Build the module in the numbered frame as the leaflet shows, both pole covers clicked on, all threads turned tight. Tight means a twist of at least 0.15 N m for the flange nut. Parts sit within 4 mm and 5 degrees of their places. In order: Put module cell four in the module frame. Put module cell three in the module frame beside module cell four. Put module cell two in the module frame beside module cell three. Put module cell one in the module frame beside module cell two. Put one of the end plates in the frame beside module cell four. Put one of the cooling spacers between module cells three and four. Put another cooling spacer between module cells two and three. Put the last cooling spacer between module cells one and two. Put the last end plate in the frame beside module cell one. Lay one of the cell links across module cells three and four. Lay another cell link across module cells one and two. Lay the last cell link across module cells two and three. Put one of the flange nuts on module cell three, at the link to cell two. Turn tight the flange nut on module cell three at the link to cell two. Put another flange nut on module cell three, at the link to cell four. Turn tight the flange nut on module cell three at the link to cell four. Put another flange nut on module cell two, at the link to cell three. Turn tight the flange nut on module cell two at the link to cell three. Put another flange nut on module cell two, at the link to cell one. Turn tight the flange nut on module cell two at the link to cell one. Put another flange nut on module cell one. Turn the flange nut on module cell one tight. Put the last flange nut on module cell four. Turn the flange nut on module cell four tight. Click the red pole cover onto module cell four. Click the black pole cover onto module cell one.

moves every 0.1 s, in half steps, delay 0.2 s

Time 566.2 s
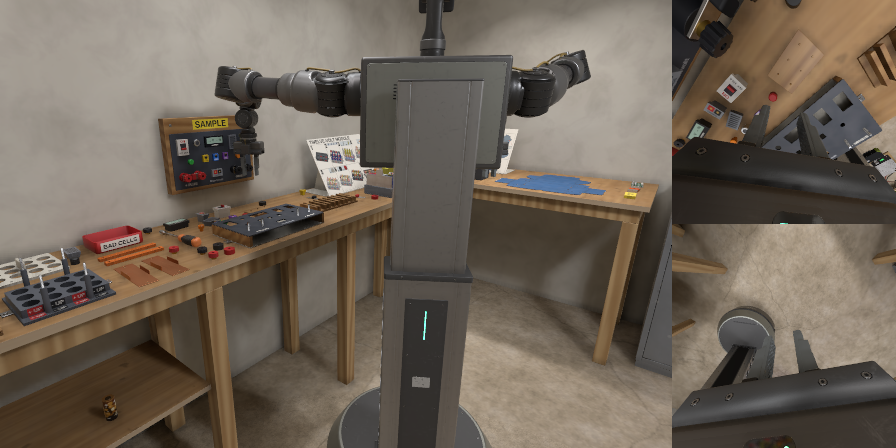C518 R646579633500600500596500527027e688485597 L414579651500600500599500484039e416495593

L493522491
L486546481
L476578469500502500500
L469594464
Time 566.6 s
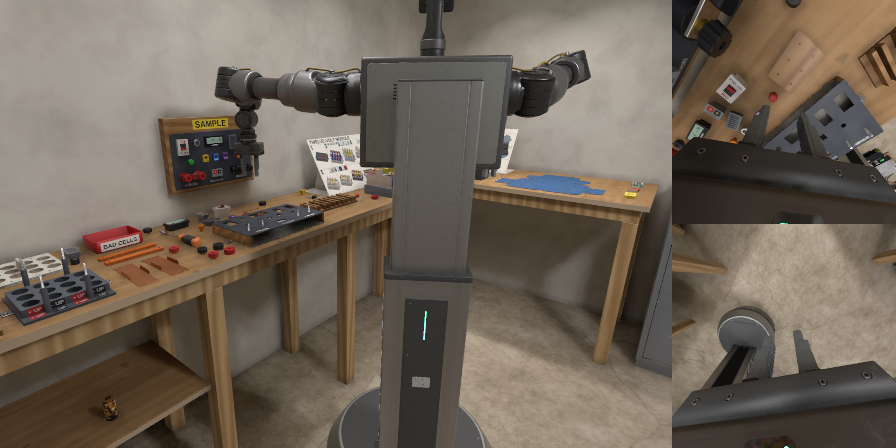C518 R646579633500600500596500527027e688485597 L413583650500600500599500484039e415497592

L470606462500502500500
L474600468500502500500
L485584479
L495562491
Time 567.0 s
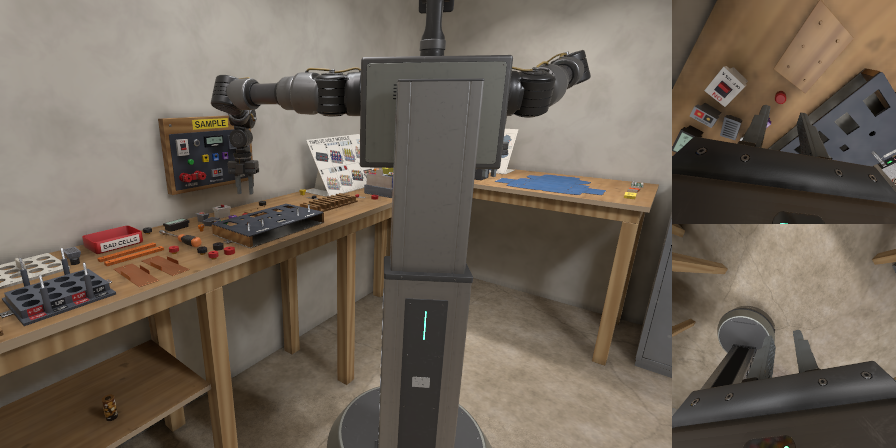C518 R645579633500600500596500527027e688485597 L407604642500600499598500482039e414505589

L501534498
L500514500
hold
hold
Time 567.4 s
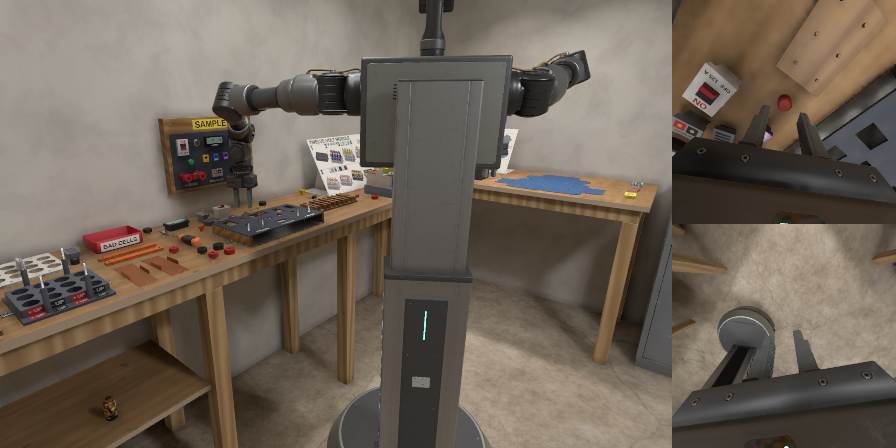C518 R646579633500600500596500527027e688485597 L407610642500600499598500482039e414508590

hold
hold
L503520503
L505542504502502501500
L503554503
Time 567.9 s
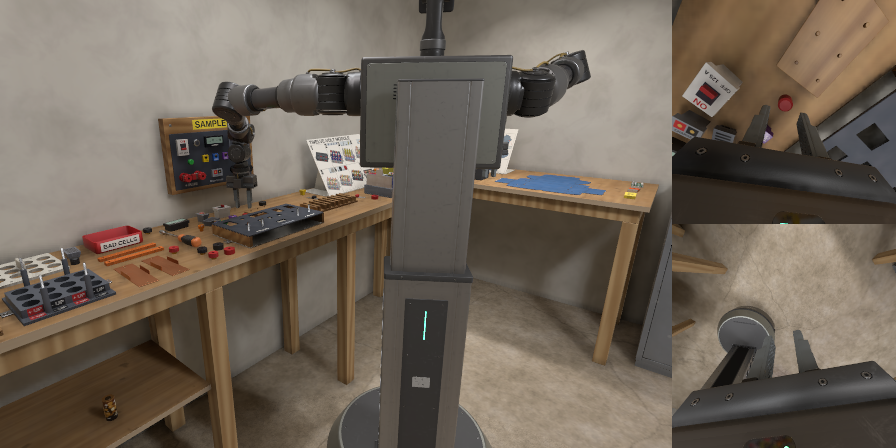C518 R646579633500600500596500527027e688485597 L406611642500600500598500482039e414509591

L501548503
L499530502
hold
hold
